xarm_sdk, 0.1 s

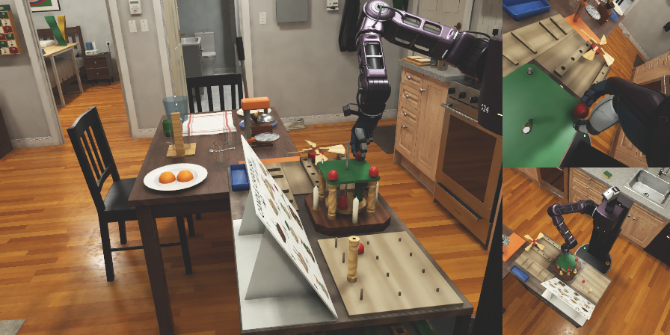R 408 -136 165, 0 26 -97, 0 -97 -26, 33, tips 13 16 104, 20 62 105, 6 63 105, -8 33 55, -17 32 50. Base. Camera 800 914 617, -6 -91 -40, -99 9 -5
arm.set_servo_cartesian([408.3, -136.4, 164.7, -164.9, -0.2, -0.1])
arm.set_gripper_position(353)
arm.move_thumb(12.6, 16.4, 104.2)
arm.move_index(20.4, 62.4, 105.0)
arm.move_middle(5.6, 62.5, 105.4)
arm.move_ring(-8.0, 33.3, 55.0)
arm.move_little(-17.5, 32.4, 49.9)
base.move(0.0, 0.0, 0.0)

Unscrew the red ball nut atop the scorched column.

arm.set_servo_cartesian([408.4, -136.2, 164.8, -165.0, -0.1, 0.2])
arm.move_thumb(12.6, 15.8, 104.2)
arm.move_index(20.3, 62.2, 105.0)
arm.move_middle(5.6, 63.0, 104.5)
arm.move_ring(-8.1, 33.4, 55.0)
arm.move_little(-17.2, 32.3, 49.9)
base.move(0.2, -0.1, 0.0)
